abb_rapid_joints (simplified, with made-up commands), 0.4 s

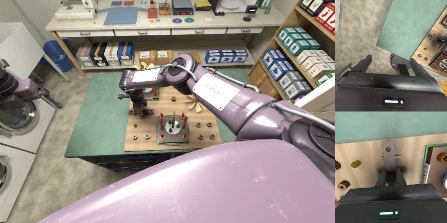R joints 77 -4 -126 40 -56 17 74, 573 -47 32, -1 0 -100, 94 -35 -1, 25. L joints 125 42 -131 90 -75 25 132, 532 294 322, 0 0 -100, 0 -100 0, 110. Torso joints 897. Base. Head -23 59. Camera 121 -25 733, 48 -21 -86, -39 -92 0
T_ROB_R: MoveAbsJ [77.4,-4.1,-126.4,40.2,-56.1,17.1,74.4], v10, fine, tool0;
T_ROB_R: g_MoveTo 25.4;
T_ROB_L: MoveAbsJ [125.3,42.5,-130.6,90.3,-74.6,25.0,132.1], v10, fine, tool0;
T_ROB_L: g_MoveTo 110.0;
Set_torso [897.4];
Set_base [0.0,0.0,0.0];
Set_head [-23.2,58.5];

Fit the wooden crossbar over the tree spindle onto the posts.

T_ROB_R: MoveAbsJ [85.8,5.3,-120.2,58.6,-61.1,11.7,78.3], v200, fine, tool0;
T_ROB_R: g_MoveTo 12.0;
T_ROB_L: MoveAbsJ [125.4,42.5,-130.6,90.5,-74.7,24.9,132.2], v10, fine, tool0;
Set_base [0.0,0.1,0.0];
Set_head [-23.1,58.5];
